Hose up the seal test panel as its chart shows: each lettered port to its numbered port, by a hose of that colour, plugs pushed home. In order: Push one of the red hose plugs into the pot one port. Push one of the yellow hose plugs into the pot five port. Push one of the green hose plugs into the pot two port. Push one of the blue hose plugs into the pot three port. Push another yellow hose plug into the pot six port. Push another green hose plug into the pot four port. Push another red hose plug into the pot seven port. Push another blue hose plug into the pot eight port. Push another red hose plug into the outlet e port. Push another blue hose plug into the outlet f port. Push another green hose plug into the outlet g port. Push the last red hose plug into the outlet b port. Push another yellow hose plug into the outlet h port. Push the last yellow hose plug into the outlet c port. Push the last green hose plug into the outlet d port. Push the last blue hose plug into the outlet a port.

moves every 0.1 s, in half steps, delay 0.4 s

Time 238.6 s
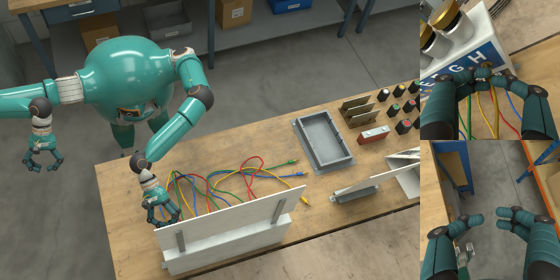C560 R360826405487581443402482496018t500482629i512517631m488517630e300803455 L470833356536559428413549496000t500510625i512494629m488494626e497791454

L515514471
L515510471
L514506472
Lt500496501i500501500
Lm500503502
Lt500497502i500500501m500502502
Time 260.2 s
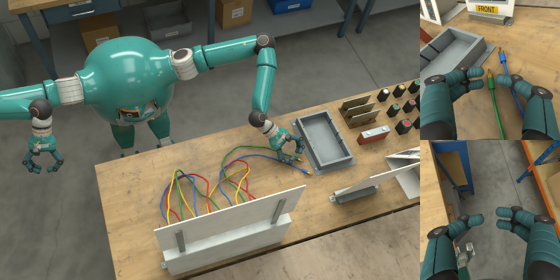C560 R360826404487582444402482496018t500482629i512517631m488517630e300803455 L592867440572557460439524425019t500519629i512482631m488482630e558808533

L498522500
L500514500
L500510502t500501501
L500510502
hold
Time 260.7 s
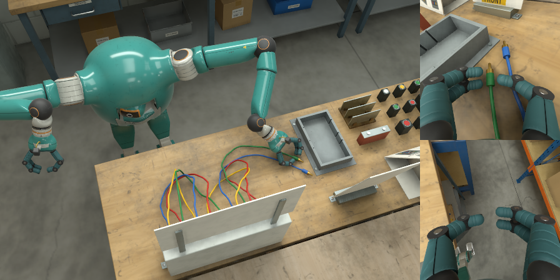C560 R360826404487582444402482496018t500482629i512517631m488517630e300803455 L593872440574557464445520419021t500520629i512481631m488481630e558808529

L500508502t500497501i500504500m500504500
L500504502t500496501i500505500m500505500
L500502502t500496501i500505500m500505500
L502502501t500496500i500505500m500505500
L502502501i500505500m500505500
Lt500496500i500505500m500502500
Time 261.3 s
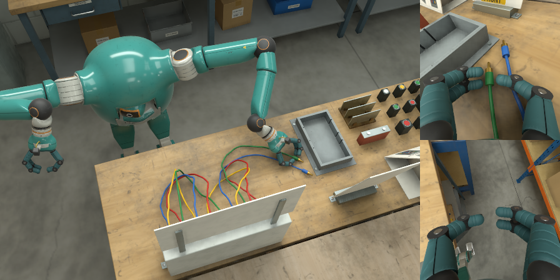C560 R360826404487582444402482496018t500482629i512517631m488517630e300803455 L592873440573557463445519419018t500518629i512483631m488483631e558808529

Lt500501500i500505500m500499500
Li500505500
Li500505500
Li500505500
Li500505500
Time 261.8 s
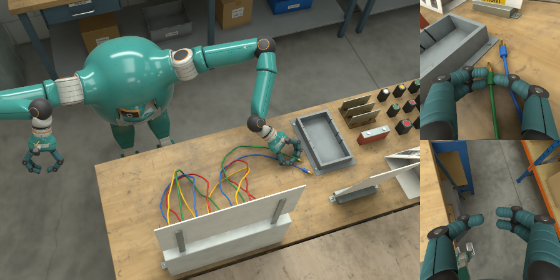C560 R360826404487582444402482496018t500482629i512517631m488517630e300803455 L592873440574557464445520419008t500514630i512490631m488488631e558808529

Lt500495498i500503498m500503498
Lt500496500i500503500m500504500
Lt500495500i500502500m500505500
L500500502t500494497i500505498m500505498
L500496502t500486491i500511493m500512493
